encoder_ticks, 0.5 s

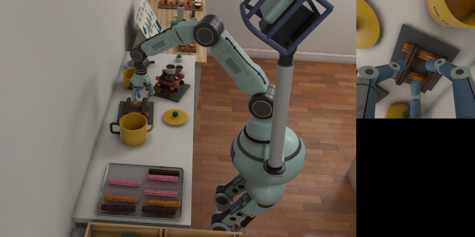R joints 11 33 85 3 54 -18, 541 -103 967, 0 1 -100, 99 11 0, 38, tips 0 -27 146, 24 14 147, -23 14 146. Torso joints 284. Base. Camera 134 1317 2036, 12 -77 -63, -98 -19 5
2172,2426,3020,2076,2664,1839,38,0,-27,146,24,14,147,-23,14,146,284,0,0,2048

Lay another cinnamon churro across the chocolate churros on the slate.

2035,2367,3060,2052,2687,2208,38,0,-27,146,24,14,147,-23,14,147,284,0,0,2048
